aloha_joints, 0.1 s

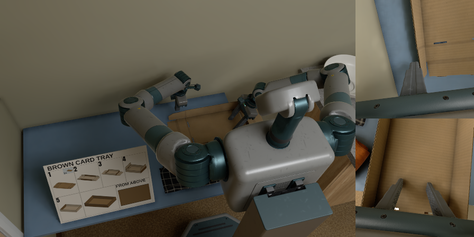R joints 70 38 -115 91 -93 35 -39, 547 -156 18, 0 38 -93, 100 1 0, 60. L joints 64 22 -90 77 62 -71 -30, 674 120 67, 13 1 -99, -99 -1 -13, 0. Torso joints 888. Base. Camera -386 438 1550, 55 -17 -82, -24 -97 4
[1.118, 0.391, -1.576, 1.337, 1.074, -1.242, -0.529, 0.00, 1.217, 0.657, -2.014, 1.587, -1.631, 0.610, -0.682, 0.47, 0.888, 0.000, 0.000, 0.000]

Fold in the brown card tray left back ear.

[1.090, 0.372, -1.581, 1.277, 1.055, -1.201, -0.554, 0.00, 1.207, 0.650, -2.015, 1.572, -1.630, 0.603, -0.688, 0.47, 0.888, 0.000, 0.000, 0.000]
